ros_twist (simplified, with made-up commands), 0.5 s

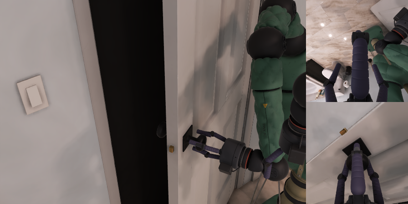R 501 -138 1020, 41 -91 -1, -4 -3 100, 52. L 492 180 1140, 0 0 -100, 0 -100 0, 102. Camera 1062 468 1790, -45 -67 -60, -81 58 -5

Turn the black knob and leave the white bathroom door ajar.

right_twist: {linear: {x: -0.005, y: 0.009, z: -0.002}, angular: {x: -0.02, y: 0.02, z: 0.02}}
right_gripper: {position: 0.092}
left_twist: {linear: {x: 0.000, y: 0.000, z: 0.000}, angular: {x: 0.00, y: 0.00, z: 0.00}}
left_gripper: {position: 0.102}
